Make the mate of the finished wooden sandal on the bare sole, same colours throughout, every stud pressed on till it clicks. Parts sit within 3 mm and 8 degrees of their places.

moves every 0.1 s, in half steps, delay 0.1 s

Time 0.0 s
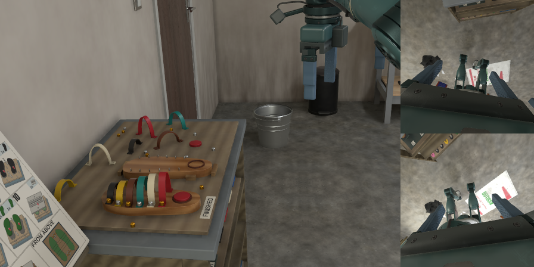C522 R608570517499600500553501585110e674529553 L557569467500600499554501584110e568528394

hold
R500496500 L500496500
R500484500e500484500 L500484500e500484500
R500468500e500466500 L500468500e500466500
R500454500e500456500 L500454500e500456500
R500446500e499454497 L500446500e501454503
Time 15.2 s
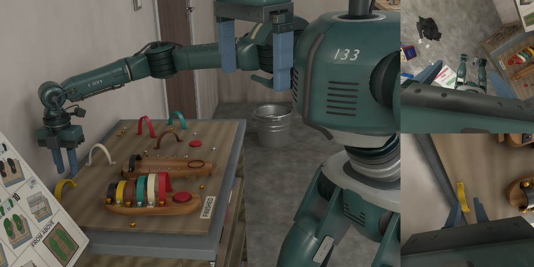C522 R401633521499600498597500474029e472568549 L517543402501600500451501587110e587502377

R485526493
R496526500
R499518502
hold
R500502500
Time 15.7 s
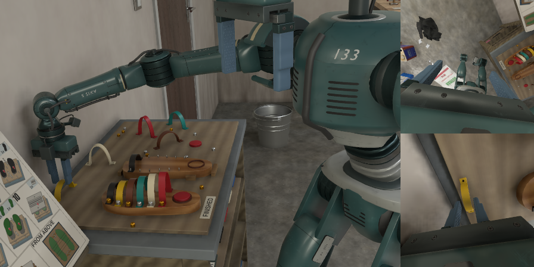C522 R399638521499600499596501474029e471571544 L517543402501600500451501587110e587502377

hold
hold
R500500500500500500483
hold
hold
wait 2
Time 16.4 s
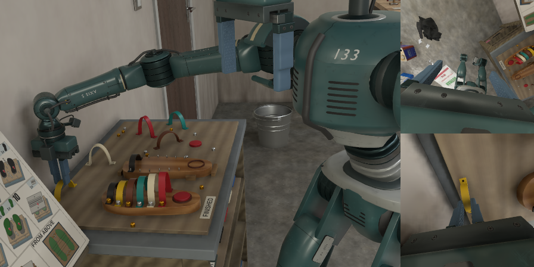C522 R399639521499600499596501474017e471571544 L517543402501600500451501587110e587502377

hold
R503492502500500500496
R513476506
R530462517
R555454528500498500500
R576452537500496500500
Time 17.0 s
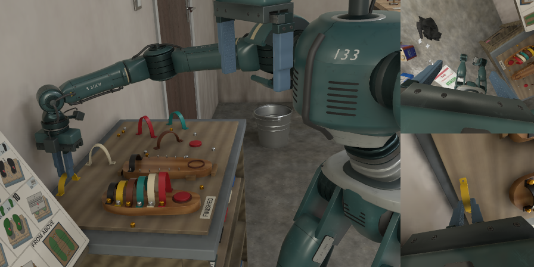C522 R406632524499600499597501474016e474567557 L517543402501600500451501587110e587502377

R587456542498496499500
R591462544498496499500
R595468544499496497500
R597474546499494497500
R597478546
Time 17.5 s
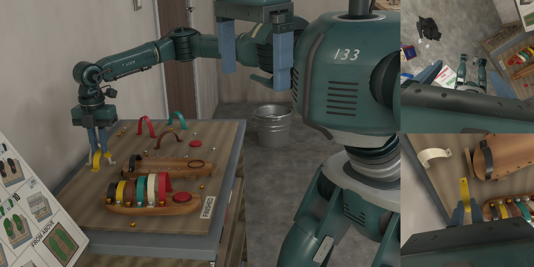C522 R428623534498600499597501478016e488563578 L517543402501600500451501587110e587502377

R594486546499496497500
R589496543501496498500
R573514535501496498500
R550532525
R529542514498498499500
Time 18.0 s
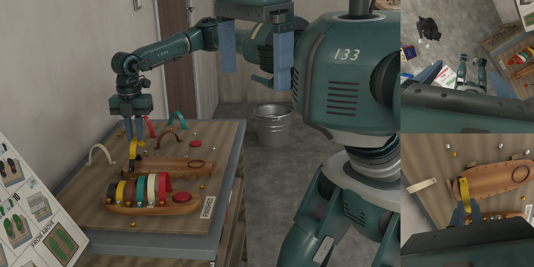C522 R450622545499600499598501481016e507560593 L517543402501600500451501587110e587502377

R513538506
R503526502
R497512501
hold
R500500500
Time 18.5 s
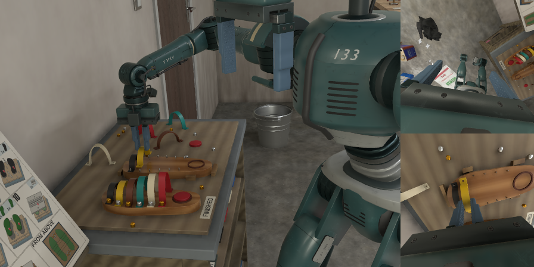C522 R452629546499600498598501482016e510559595 L517543402501600500451501587110e587502377

hold
R500502500
R500506500
R500508500
R500508500
R500508500
